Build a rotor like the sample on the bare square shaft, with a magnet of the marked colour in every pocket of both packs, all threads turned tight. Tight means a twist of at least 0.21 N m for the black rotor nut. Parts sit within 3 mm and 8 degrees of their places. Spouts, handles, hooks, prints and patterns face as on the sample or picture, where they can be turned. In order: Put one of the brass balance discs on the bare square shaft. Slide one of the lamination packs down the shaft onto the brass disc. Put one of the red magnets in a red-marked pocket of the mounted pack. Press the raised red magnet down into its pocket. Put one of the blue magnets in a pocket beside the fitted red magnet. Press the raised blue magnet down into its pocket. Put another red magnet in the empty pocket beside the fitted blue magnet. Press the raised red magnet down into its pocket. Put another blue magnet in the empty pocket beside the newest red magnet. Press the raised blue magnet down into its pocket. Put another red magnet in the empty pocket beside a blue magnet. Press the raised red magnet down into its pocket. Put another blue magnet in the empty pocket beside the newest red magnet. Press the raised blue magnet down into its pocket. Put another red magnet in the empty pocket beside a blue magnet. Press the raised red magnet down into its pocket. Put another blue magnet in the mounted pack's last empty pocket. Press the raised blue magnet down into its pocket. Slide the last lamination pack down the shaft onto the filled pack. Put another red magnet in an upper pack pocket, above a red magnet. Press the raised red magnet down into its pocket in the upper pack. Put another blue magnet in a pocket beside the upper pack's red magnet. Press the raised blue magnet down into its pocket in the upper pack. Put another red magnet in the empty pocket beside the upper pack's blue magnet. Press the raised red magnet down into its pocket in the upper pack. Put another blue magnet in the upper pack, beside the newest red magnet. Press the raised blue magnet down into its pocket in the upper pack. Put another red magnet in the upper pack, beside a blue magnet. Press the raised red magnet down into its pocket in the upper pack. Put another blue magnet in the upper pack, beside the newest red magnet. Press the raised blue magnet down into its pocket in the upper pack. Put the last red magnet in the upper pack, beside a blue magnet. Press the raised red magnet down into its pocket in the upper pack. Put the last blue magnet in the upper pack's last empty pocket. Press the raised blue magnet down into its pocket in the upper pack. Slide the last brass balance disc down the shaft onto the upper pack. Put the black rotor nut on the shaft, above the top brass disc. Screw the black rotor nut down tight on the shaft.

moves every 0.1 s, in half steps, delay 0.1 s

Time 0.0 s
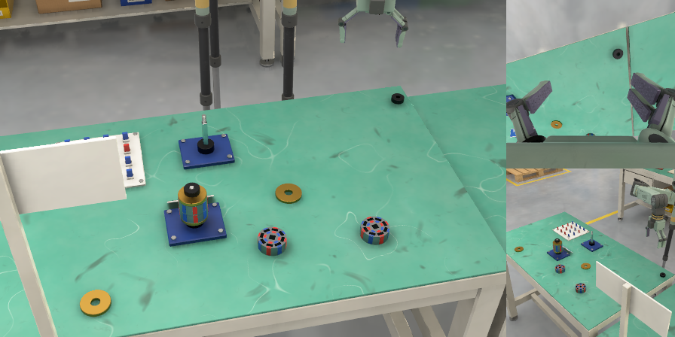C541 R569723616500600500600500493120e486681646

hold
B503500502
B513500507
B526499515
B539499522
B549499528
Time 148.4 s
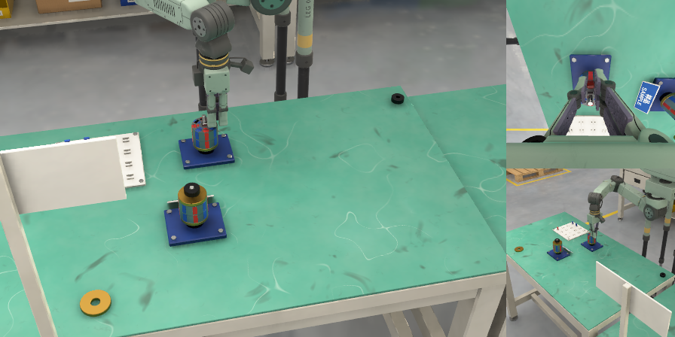C541 R478744571500600500521500402012e424691643

hold
hold
hold
hold
R500494500
R500482497
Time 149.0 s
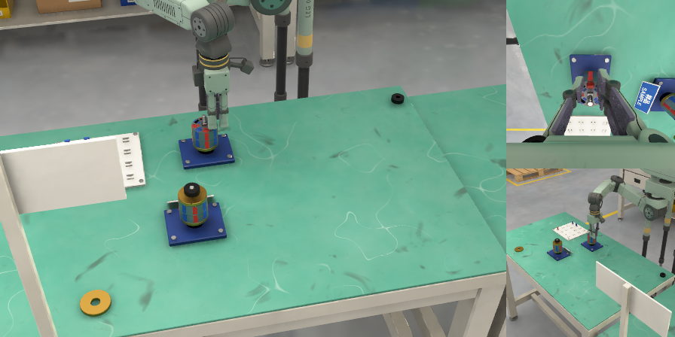C541 R478745571500600500521500402023e424691643

R502480488
R503490477
R501506476
R500522484
R499526494
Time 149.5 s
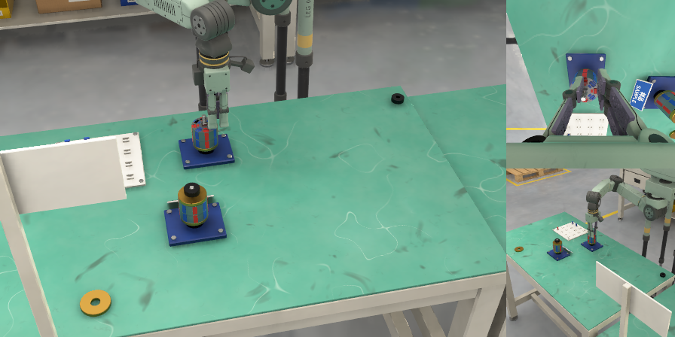C541 R478743567500600500521500402023e425691639

hold
hold
R500492500
R500476500500502500500
R497452500500514500500
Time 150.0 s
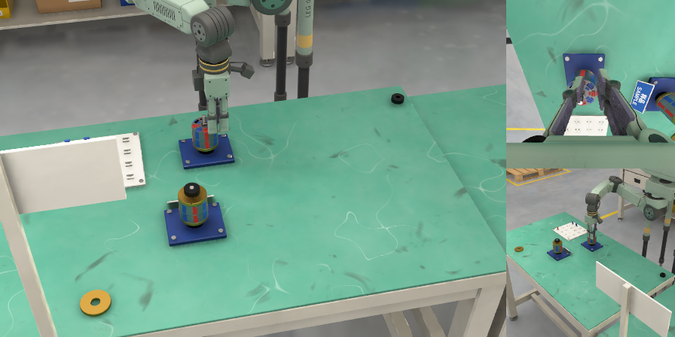C541 R478744567500600500521500402023e425691639

R489442501498526499500
R463454504500536500500
R438480507500540500500
R424500509500542500500
R421512509500542500500
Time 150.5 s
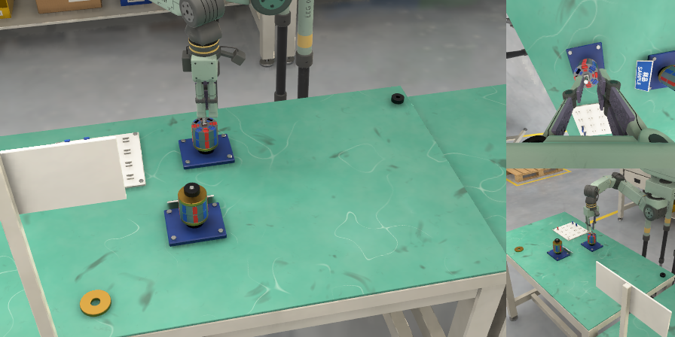C541 R470734568500600500494500400023e424685647

R423516510500540500500
R421518509500540500500
R421518509500542500500
R421518509500542500500
R421518509502542501500
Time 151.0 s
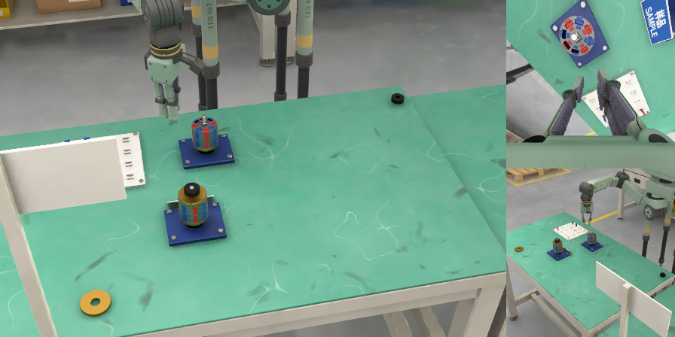C541 R452737570501600500461500408023e423687655

R424516509500540503500
R424516509499540502500
R421516509499542502500
R423518510500540500500
R421518509500540500500
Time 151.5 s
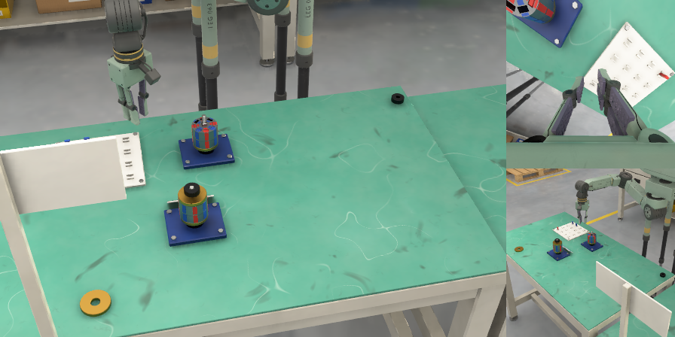C541 R431742573500600500430500428023e422689662

R421516509500540500500
R424516509500540503500
R424518509500542503500
R424522509499542502500
R433534508500538500500
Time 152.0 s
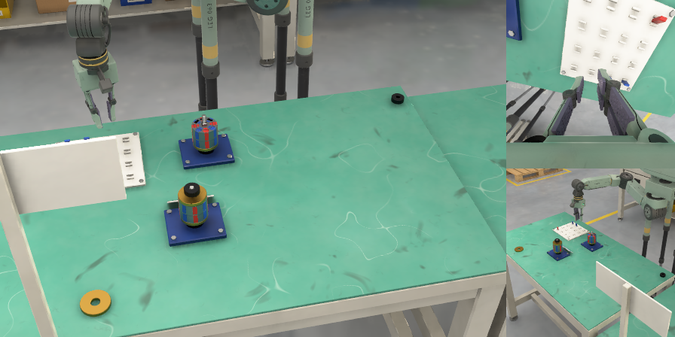C541 R411747575500600500409500458023e421691665

R448546507500534500500
R475550503499520502500
R490546500499508502500
R500534500
R500522500
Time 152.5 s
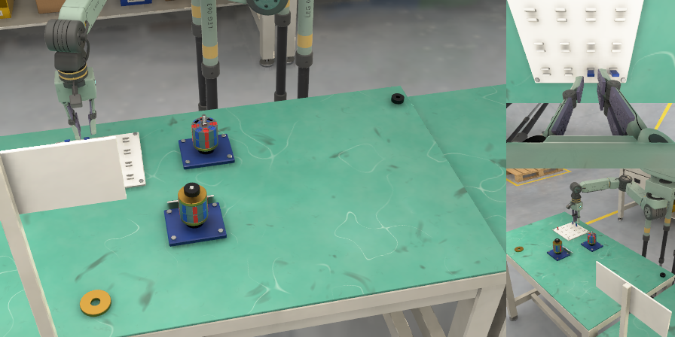C541 R400758577501600500402501481023e420697665

R500510500
hold
hold
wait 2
R500500500500500500484
hold
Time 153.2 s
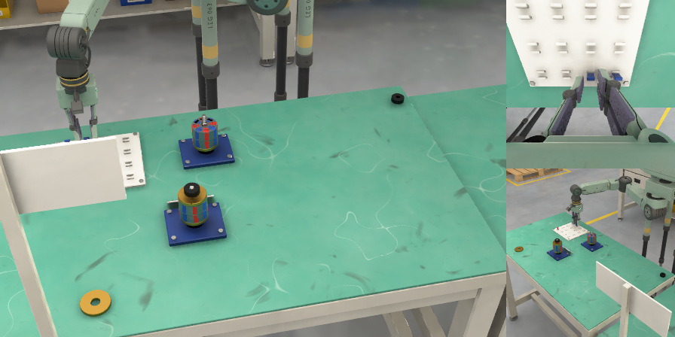C541 R400760577500600500402500480023e420697665

hold
hold
hold
hold
hold
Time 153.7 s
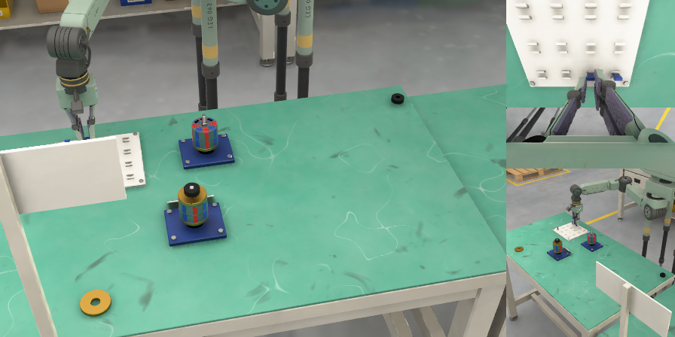C541 R400760577500600500402500480012e420697665

hold
R500492500
R500480500
R513464500500502500500
R534448499500506500500
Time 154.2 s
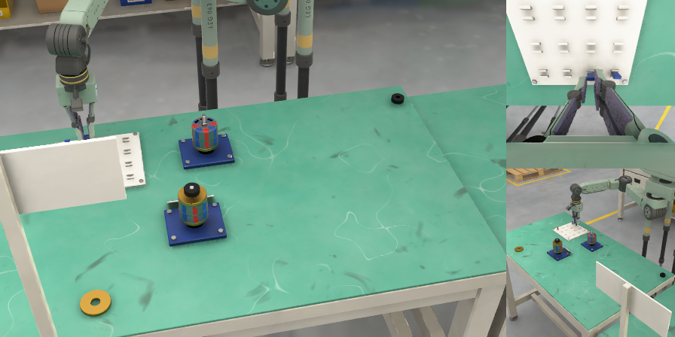C541 R401757577500600500402500481012e420695665

R561442500500514500500
R582452499502524501500
R598462499501530498500
R601466498501532498500
R602464499500532497500
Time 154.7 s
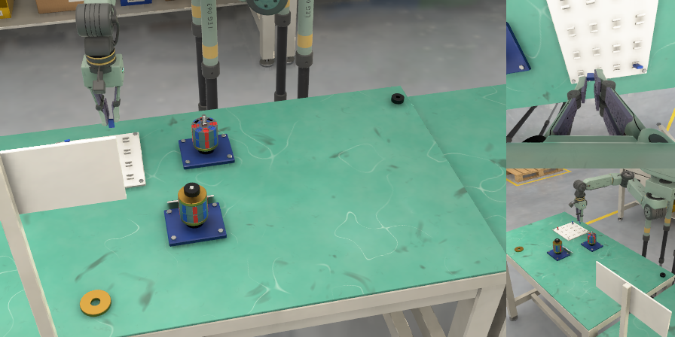C541 R420745576500600500400500499012e422688666

R602464499500532497500
R605464499501532498500e507478485
R601466498501532498500e502492478
R601466498501532498500e506484477
R604466498500532500500e506484469
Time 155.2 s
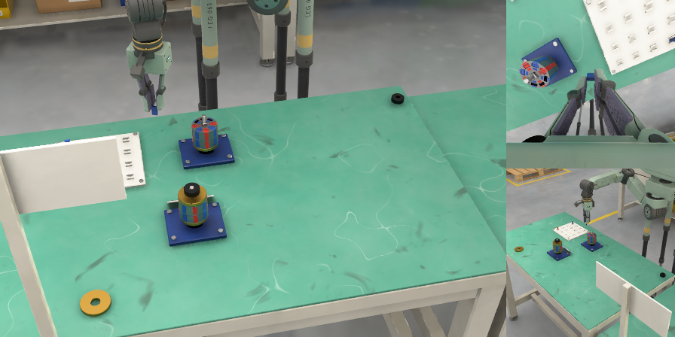C541 R449735576500600500405500530012e425679663

R602466499500532500500e504492462
R604466498500532497500e508488458
R591486498500528497500e503504454
R570520499501520498500e497520459
R544538499501510498500e494522472
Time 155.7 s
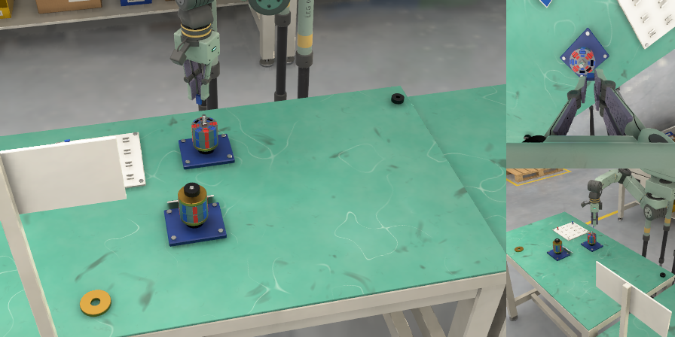C541 R473731576500600500415500553012e426679652

R520536501500504500500
R504524501
hold
hold
hold
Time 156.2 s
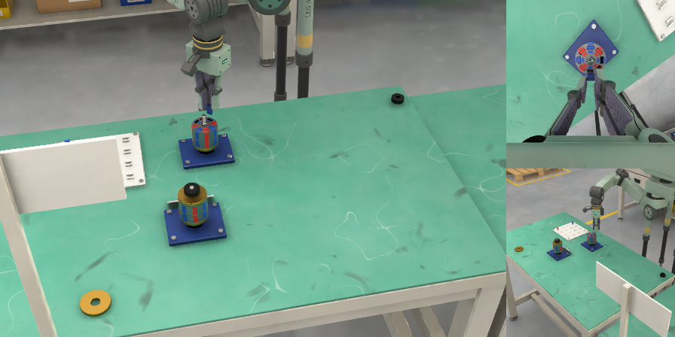C541 R475736576500600500416500554012e425681651

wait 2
R500514500
R500526500
R500528500
R501522498
R500522500
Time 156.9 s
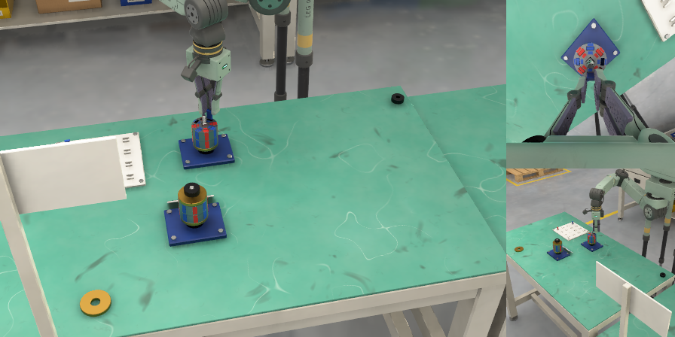C541 R475741576500600500416500555012e425683650

R500524500
R500516500
hold
hold
R500502500501502498511
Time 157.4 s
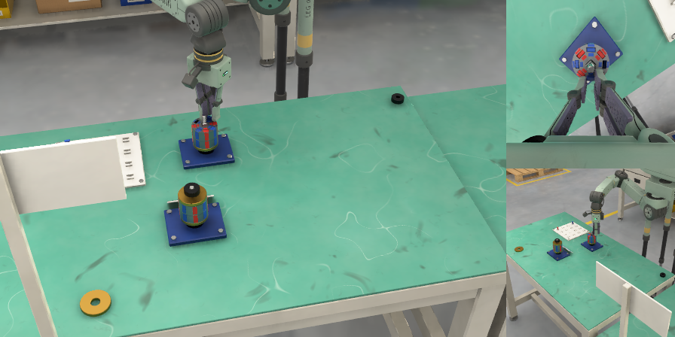C541 R475744575500600500416500554012e424684650

hold
R500502500500500500500
hold
R500498500
R499488502
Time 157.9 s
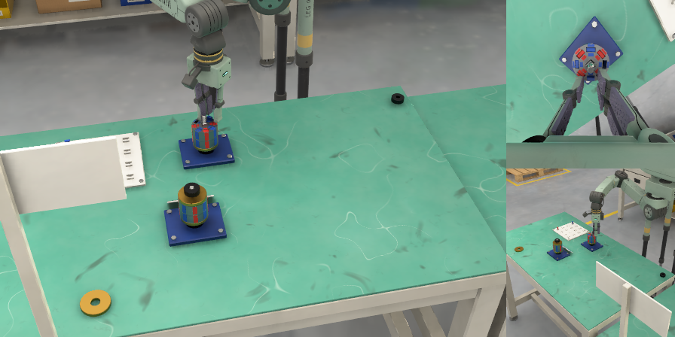C541 R475745576500600500416500555023e424684650

R495478503
R484482508
R477496510
R481518508
R492530504
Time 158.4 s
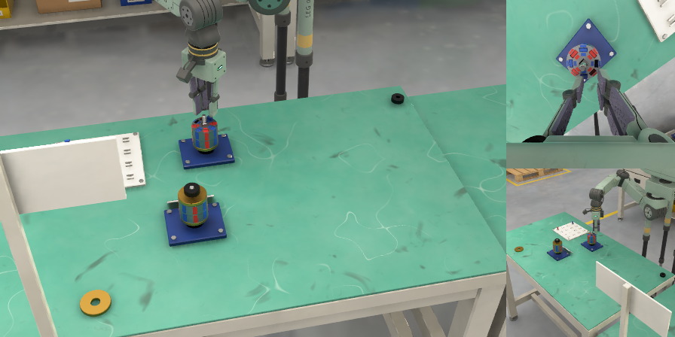C541 R472743577500600500416500555023e424684654

R499522502
hold
R499508502
hold
R499506502
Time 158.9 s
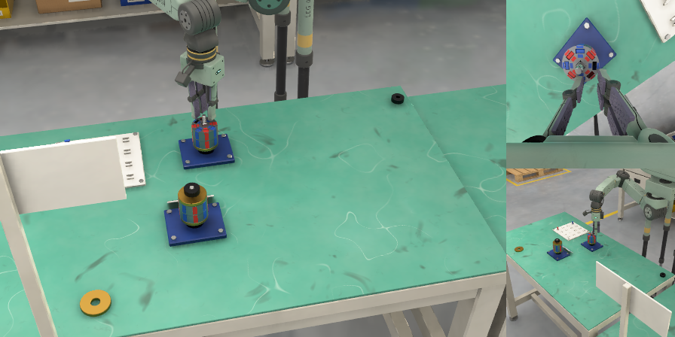C541 R472745577500600499416501555023e423685654

R500492500
R497474500
R495450496500496500500
R485440493500492500500
R456458478500484500500
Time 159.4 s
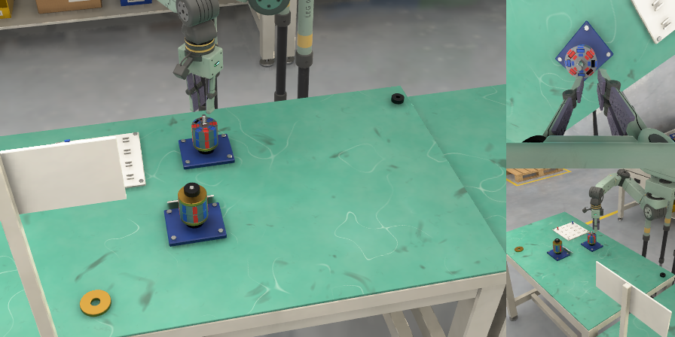C541 R470736577500600500415500552023e424682655

R425484463500476500500
R408508455500472500500
R405518453502472501500
R408522455502472501500
R406524454499472502500
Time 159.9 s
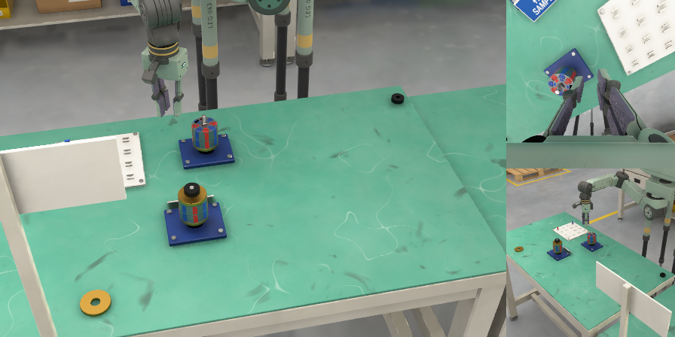C541 R448737566501600501405500531023e423688652

R404524454499472502500
R408522455499472502500
R406522454499472502500
R405524453499472502500
R406522454499472502500
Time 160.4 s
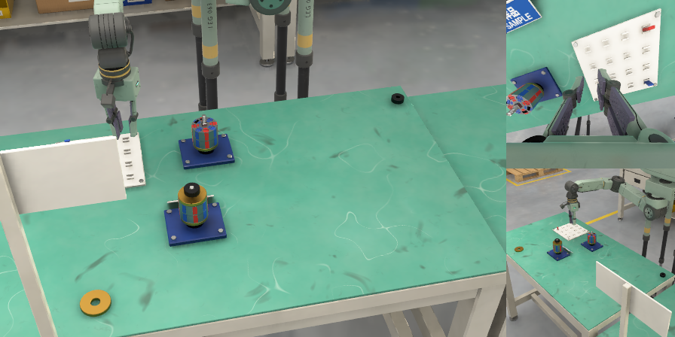C541 R426742556501600501400501509023e423693646

R406522454499472502500
R405522453498472503500
R408526452498472503500
R423540459498478503500
R439552467499486502500
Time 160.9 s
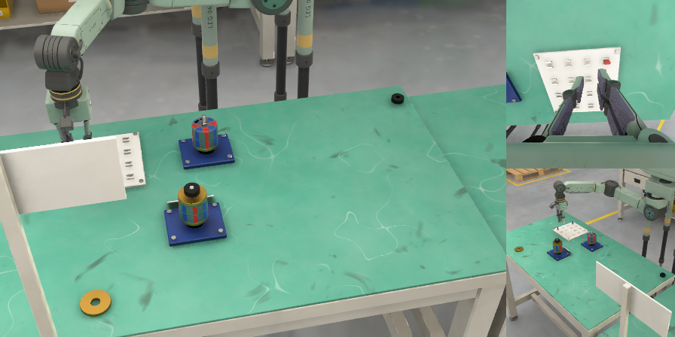C541 R401749544501600500401501483023e427699629

R464554481
R486546492
R498534499
R501522498
R501512498
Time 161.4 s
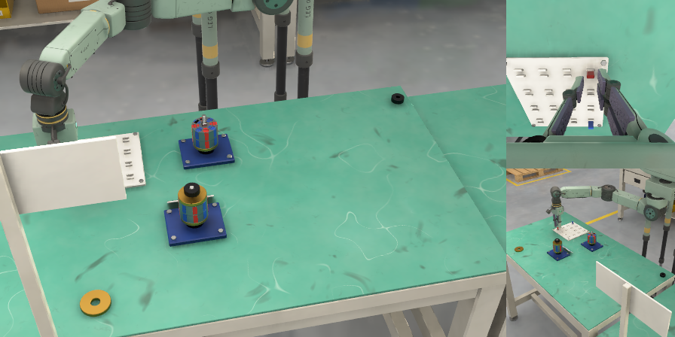C541 R396760541501600500402501481023e427704626

hold
hold
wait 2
R500500500500498500484
hold
hold
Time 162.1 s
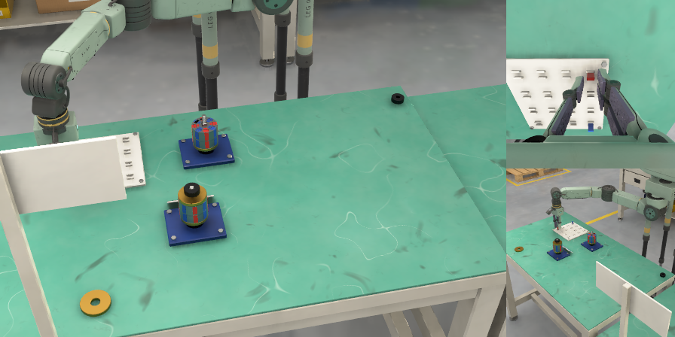C541 R396760541500600500402500480021e427704626

hold
hold
hold
hold
hold
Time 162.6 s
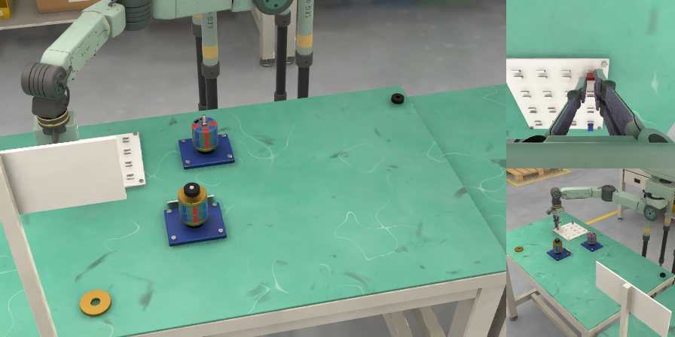C541 R396760541500600500402500480012e427704626

R500494500
R500482500
R513464506
R538452517
R562450531
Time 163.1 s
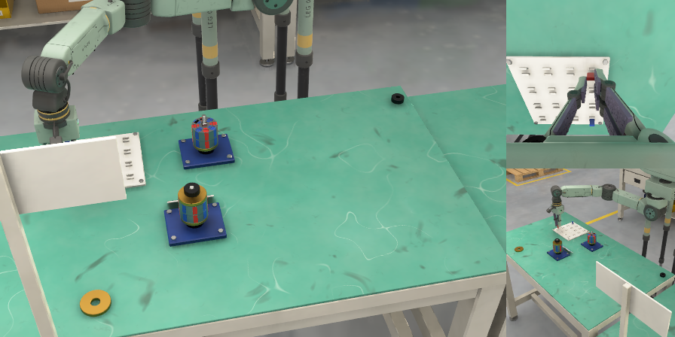C541 R399754543500600500402500480012e426701629

R580454541
R591460546e482484558
R595464547
R595468547
R598470547
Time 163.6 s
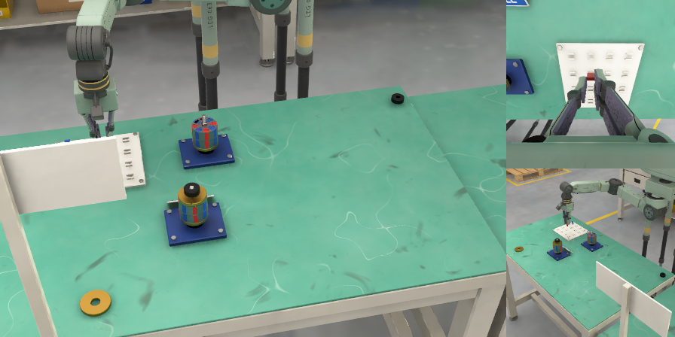C541 R422744554499600499402499480012e422696644

R597472549
R598470547
R596470546
R595470547
R595472547
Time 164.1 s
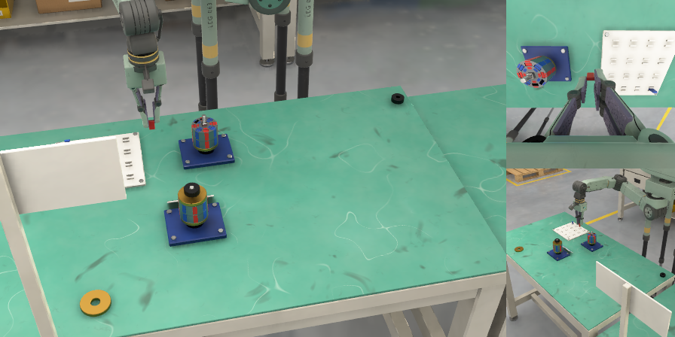C541 R447736566499600499402499480012e422690652

R596476546
R593486543
R583500540
R559514529
R528522512
